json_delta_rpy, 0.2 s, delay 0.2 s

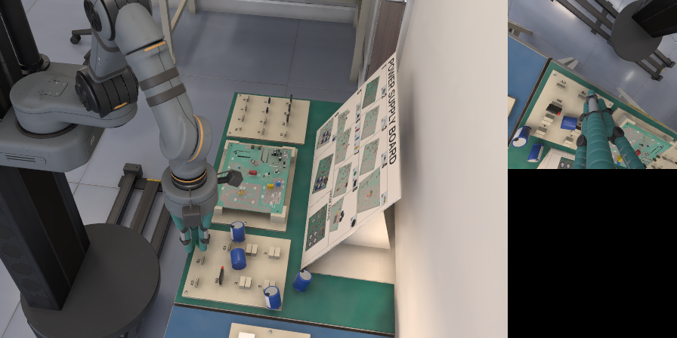R 438 -224 843, -2 0 -100, -97 25 2, 18. Base. Camera 655 -861 1775, -10 67 -73, 99 15 0

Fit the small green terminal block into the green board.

{"arm": {"position": {"x": 1.4, "y": -1.3, "z": 0.0}, "rotation": {"roll": 0.4, "pitch": 0.0, "yaw": 8.1}, "grip": 0.12}}
